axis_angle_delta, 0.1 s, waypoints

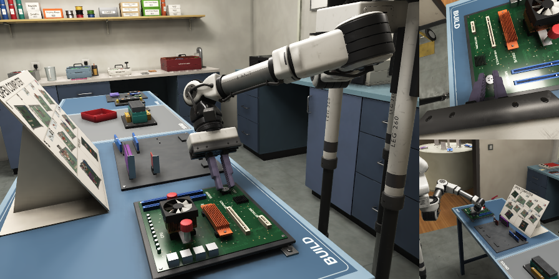R 639 234 33, -7 62 -78, 99 10 -1, 16. Base. Camera 805 848 335, -21 -93 -30, -97 23 -5

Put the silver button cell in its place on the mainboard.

position: 0.0 0.1 -0.3; rotation: -0.94 -0.33 -0.13 0.4; gripper: 2.9
base: -0.1 0.0 0.0
